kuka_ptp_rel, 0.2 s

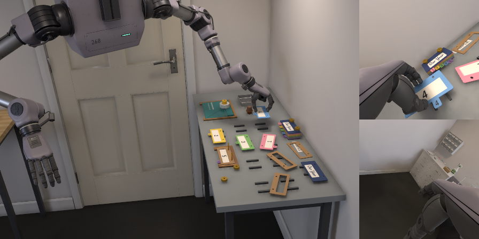R joints -49 58 135 5 -47 54, 304 -370 1028, 0 0 -100, 100 0 0, 96, tips 15 -12 123, 26 105 124, 5 106 125, -16 106 122, -40 102 103. L joints -53 57 85 -10 -30 115, 184 664 889, 0 0 -100, -52 -85 0, 41, tips 14 -19 125, 23 -74 125, 5 -76 126, -12 -42 56, -28 -40 51. Torso joints 707. Base. Camera 1443 -520 1709, -78 44 -45, 53 84 -8

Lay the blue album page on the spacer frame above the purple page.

R: PTP_REL {A1 0.65, A2 -0.36, A3 -0.03, A4 0.56, A5 -0.31, A6 -0.75}
L: PTP_REL {A1 0.45, A2 -0.14, A3 0.07, A4 0.39, A5 -0.19, A6 -0.62}
L: GRIP(26.2)
SET_base({forward 2.6, left -0.4, turn_left -0.01})
